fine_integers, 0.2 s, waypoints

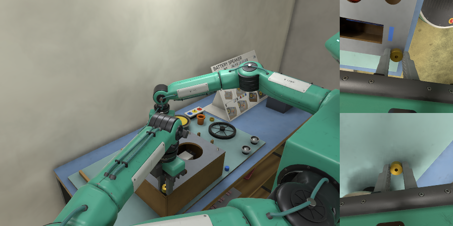R 735 -27 23, 0 -1 -100, 77 64 -1, 23. L 403 262 147, 0 0 -100, -100 1 0, 23. Base. Camera 15 618 716, 62 -59 -51, -69 -72 0
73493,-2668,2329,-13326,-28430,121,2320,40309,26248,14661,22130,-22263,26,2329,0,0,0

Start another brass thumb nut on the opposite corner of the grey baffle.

73471,-2653,3526,-13321,-28431,122,0,40357,26277,14518,22172,-22268,55,0,-5,13,4
